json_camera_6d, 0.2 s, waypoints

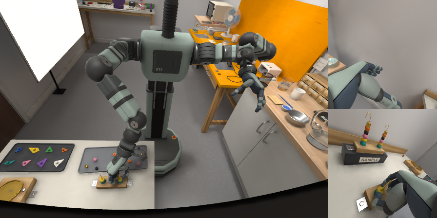R -178 290 621, 10 88 46, -83 33 -45, 7, tips 15 25 90, 15 51 92, 6 37 56, -8 35 50. L 298 -30 557, -61 78 -15, -77 -53 36, 81, tips 13 10 103, 18 -89 104, 3 -89 105, -11 -90 102. Base. Camera 682, 9 -73 -68
{"right": {"position": [-0.178, 0.290, 0.621], "rotation": [0.551, 0.336, -0.763, -0.828, 0.331, -0.452], "gripper": 0.007, "thumb": [0.015, 0.025, 0.090], "index": [0.015, 0.051, 0.092], "middle": [0.006, 0.037, 0.056], "ring": [-0.008, 0.035, 0.050]}, "left": {"position": [0.298, -0.030, 0.557], "rotation": [-0.198, -0.336, -0.921, -0.765, -0.534, 0.359], "gripper": 0.081, "thumb": [0.013, 0.010, 0.103], "index": [0.018, -0.089, 0.104], "middle": [0.003, -0.089, 0.105], "ring": [-0.011, -0.090, 0.102]}, "base": [0.000, 0.000, 0.000]}

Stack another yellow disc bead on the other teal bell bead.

{"right": {"position": [-0.178, 0.290, 0.621], "rotation": [0.556, 0.332, -0.762, -0.824, 0.339, -0.454], "gripper": 0.010, "thumb": [0.015, 0.021, 0.091], "index": [0.015, 0.055, 0.092], "middle": [0.005, 0.037, 0.056], "ring": [-0.008, 0.035, 0.050]}, "left": {"position": [0.297, -0.030, 0.557], "rotation": [-0.199, -0.336, -0.921, -0.765, -0.533, 0.360], "gripper": 0.081, "thumb": [0.013, 0.010, 0.103], "index": [0.018, -0.089, 0.104], "middle": [0.003, -0.089, 0.105], "ring": [-0.011, -0.090, 0.102]}, "base": [0.000, 0.000, 0.000]}
